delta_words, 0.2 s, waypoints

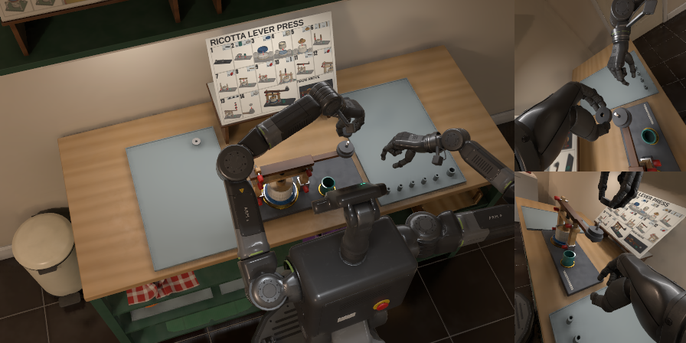R 442 1556 975, -35 93 -12, -82 -25 51, 15, tips 15 26 124, 15 69 125, 7 43 74, -10 41 66, -22 39 60. L 286 1415 996, -3 100 -1, -86 -3 -50, 28, tips 15 -25 124, 24 -67 125, 6 -68 125, -10 -43 56, -22 -42 51. Base. Camera 1708, 1 86 51, 100 -1 0

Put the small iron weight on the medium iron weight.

R right 0 open 1t500500500i500500500m500500500r500500499l500500500 L right 11 down 24 near 5 cw 3 close 15t502480494i499510498m500510497r500500500l500500500 B500500500
